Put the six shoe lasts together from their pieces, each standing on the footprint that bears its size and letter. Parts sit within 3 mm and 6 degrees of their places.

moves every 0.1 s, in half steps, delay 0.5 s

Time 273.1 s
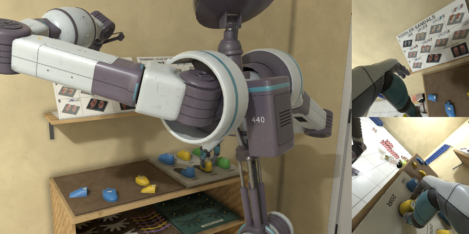C512 R543655669490598517414500449020t522529653i523584654m509556578e658585613 L413539587500600499577499436119t522514652i530370654m506370654e396500462

R500504500t501506499i501494499
Rt500499500i500501500
R500502500
hold
R500496502t500499500i500501500
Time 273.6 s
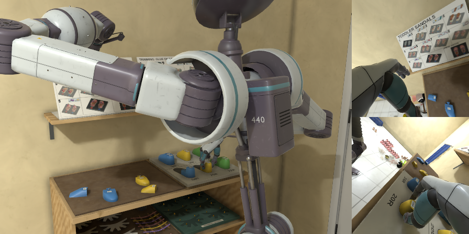C512 R543656669490598517414500449020t522529653i523584654m509556578e658585613 L413539587500600499577499436119t522514652i530370654m506370654e396500462

R500478500t501497500i500503500
R498460498t500493500i499508500m500499504
R489448494t499491500i498511500m500498508
R475448489498500498500t499490500i499511500m500499510
R449460480493500495500t499490500i499511500m500499509e477474539
R427474472491500494500t500489500i500511500m500500506e461466559
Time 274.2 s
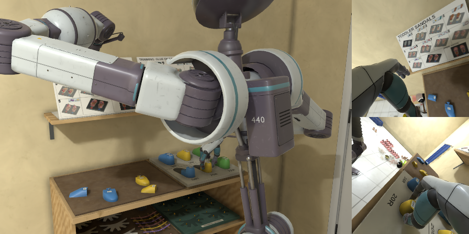C512 R543656669490598517414500449023t522527653i523586655m509556578e658585613 L413540587500600499577499436119t522514652i530370654m506370654e396500462

R416486468489500494500t500489500i500511500m500500504e449490553
R418496465489500496500t500493500e436550525
R416496468491500498500e423592503
R409498461489500496500e412588507
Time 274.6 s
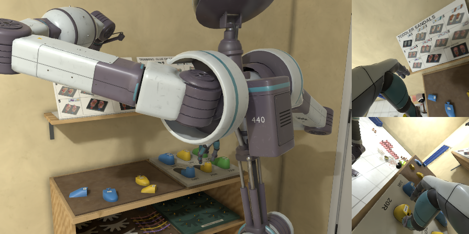C512 R541647668491598517414500450037t522518653i522597655m509554586e658582615 L414539587500600499577499436119t522514652i530370654m506370654e396500462

R398500457489498494500e400568520
R387502455488498492500e391560524
R381500454486500493500
R380500452486500493500
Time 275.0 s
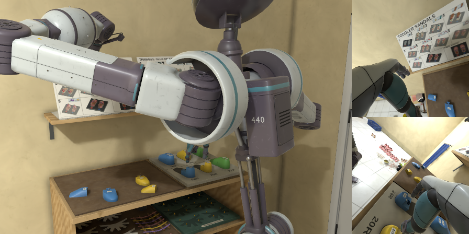C512 R525643662495599510414501450056t522505653i522610655m509554592e648581624 L413540587500600499577499436119t522514652i530370654m506370654e396500462

R380498452487500494500
R382500452487500494500
R384502452487500494500
R398506457491500494500
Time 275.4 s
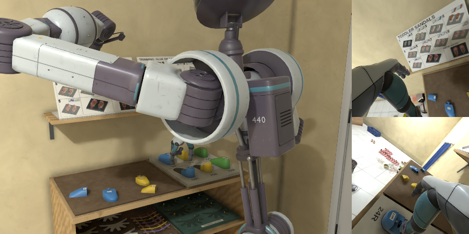C512 R505643653500600502414501449057t521505653i522611655m509554592e628597627 L414539587500600499577499436119t522514652i530370654m506370654e396499462

R418510465493500495500
R447518478495500497500
R476526491
R493522497
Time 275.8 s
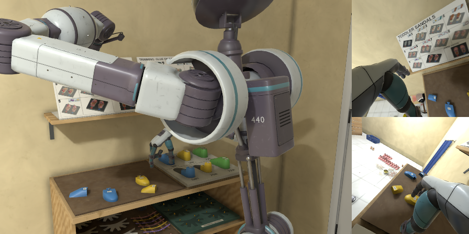C512 R480643642505600492414500449057t521505653i522611655m509554592e602607630 L413539587500600499577499436119t522514652i530370654m506370654e396500462

R502512500
hold
R500500500
hold
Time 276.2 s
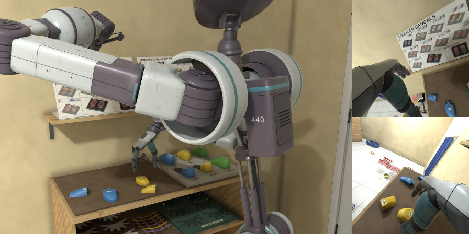C512 R463645635510598486414501448057t521505653i522611655m509554592e584611629 L413540587500600499577499436119t522514652i530370654m506370654e396500462

hold
R494512511t500503500i500498500
R488526523t500506500i500495500
R484544530t500509500i500491500
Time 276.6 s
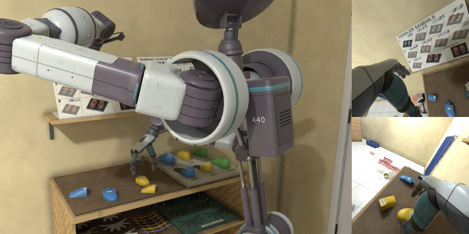C512 R462648635509598485414501449057t521505653i522611655m509554592e583612628 L414539587500600499577499436119t522514652i530370654m506370654e396500462

R481554528500500502500t500511500i500490500
R487552519t500511500i500489500
R495538507t500510500i500489500
R500518500t500509500i500489500
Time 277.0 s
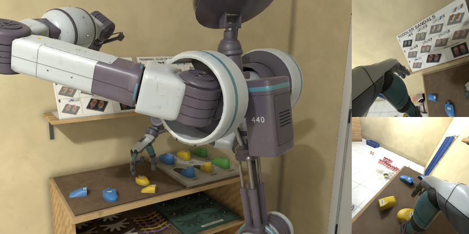C512 R461649635509599486414500449057t521505653i522611655m509554592e583612628 L413539587500600499577499436119t522514652i530370654m506370654e396500462

Rt500509500i501489500
R502500500500500500500t500509500i501495500
Rt500501499i500496499
Rt502510498i502487497m500500497
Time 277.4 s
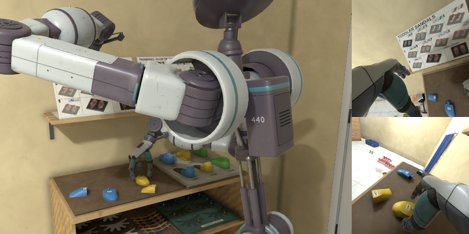C512 R458659640509598485414500448039t521517653i522599655m509554592e578614626 L413540587500600499577499436119t522514652i530370654m506370654e396500462

Rt502518496i503478495m500499496
R500496500t502523495i504476494
R500476500t502525494i504476494m500500496
R502454498500502500500m500500496
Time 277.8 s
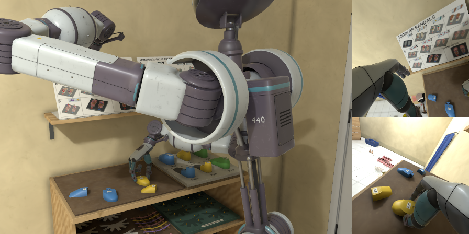C512 R458661640508599485414500448026t521525654i522589655m509554592e578614626 L414539587500600499577499436119t522514652i530370654m506370654e396500462

R507436486500514500500i503476494m500500496
R518432470500532500500m500500496
R533440463500550500500
R545452469500562500500m500500496
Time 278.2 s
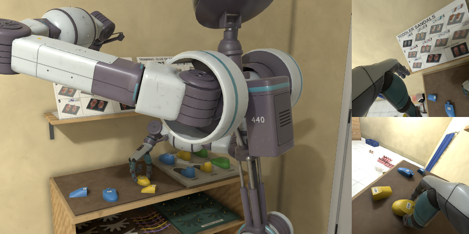C512 R458661640509599485414500448024t521525653i522587654m509553589e578614626 L413539587500600499577499436119t522514652i530370654m506370654e396500462

R557472489498570500500e604512469
R562486514498572502500e602512461
R566496534498574502500m500502498e594510459
R565500542500574500500e583510457
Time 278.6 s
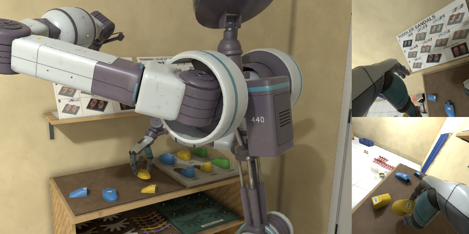C512 R460650638507599485409500458024t521526653i522587655m509553584e584613627 L413540587500600499577499436119t522514652i530370654m506370654e396500462

R568502544500574500500e568518452
R566500544500574500500
R568504544500574498500
R566502544502574498500
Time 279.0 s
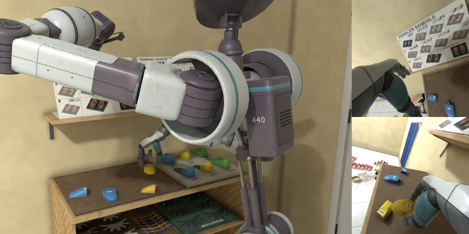C512 R470643635499599483400500504024t521526653i522587655m509553580e604615622 L414539587500600499577499436119t522514652i530370654m506370654e396500462

R568502544502574498500
R568504544502574498500
R566504544502574498500
R566504544501574496500
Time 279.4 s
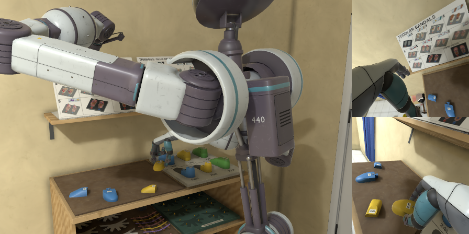C512 R484642644490598485416499554025t521526653i522587655m509555579e619618612 L413540587500600499577499436119t522514652i530370654m506370654e396500462

R566502544501574496500
R564502544499574496500
R564504544499574496500
R564504542499576496500e444524487
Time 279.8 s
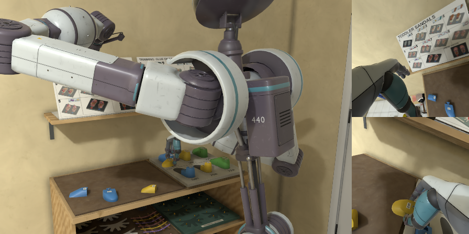C512 R495642652484598491449499586025t521526653i522587655m509556579e623625600 L413539587500600499577499436119t522514652i530370654m506370654e396500462

R564504542499576496500
R559504541499572496500
R549506533499558494500
R536504526499546494500
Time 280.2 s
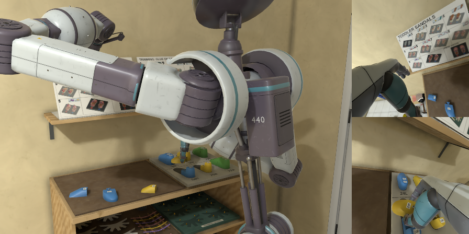C512 R511642663481598501506500600025t521526653i522587655m509556579e618633591 L413539587500600499577499436119t522514652i530370654m506370654e396500462

R529502523499538496500e449512498
R529504523500536498500e414528468
R531514522499538496500e395532452
R526524517497536496500e399526453
